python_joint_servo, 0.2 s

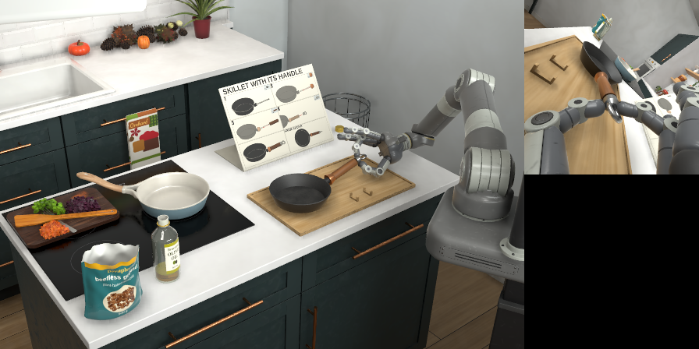R joints 75 74 19 72 -95 -110 120, 515 -351 987, 59 80 -11, 63 -36 69, 17, tips 0 -22 158, 30 102 173, 0 18 159, -30 101 173. Torso joints 844. Base. Camera -103 1642 2099, 38 -78 -49, -90 -44 0
arm.servo_j([1.301, 1.284, 0.325, 1.262, -1.654, -1.925, 2.096])
arm.gripper.move(0.017)
arm.move_thumb(0.000, -0.022, 0.158)
arm.move_index(0.030, 0.102, 0.173)
arm.move_middle(0.000, 0.018, 0.159)
arm.move_ring(-0.030, 0.101, 0.173)
torso.move(0.844)
base.move(0.000, 0.000, 0.000)

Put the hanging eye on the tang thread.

arm.servo_j([1.296, 1.279, 0.321, 1.270, -1.655, -1.917, 2.097])
arm.gripper.move(0.002)
arm.move_thumb(0.000, -0.018, 0.156)
arm.move_middle(0.000, 0.014, 0.157)
